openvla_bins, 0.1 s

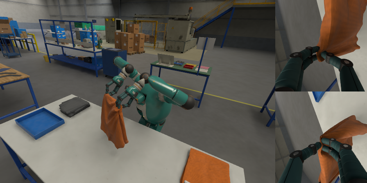R -216 10 950, -65 75 -7, 53 52 67, 0, tips 0 -7 142, 12 9 145, -12 8 145. L -107 91 794, -66 74 -8, 52 54 67, 1, tips 0 7 142, 12 -11 146, -12 -10 145. Base. Camera 909, 5 -89 -45

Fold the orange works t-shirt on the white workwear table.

128 128 128 128 128 128 0 128 128 128 128 128 128 128 128 128 128 128 128 128 128 128 0 128 128 128 128 128 128 128 128 128 128 128 128
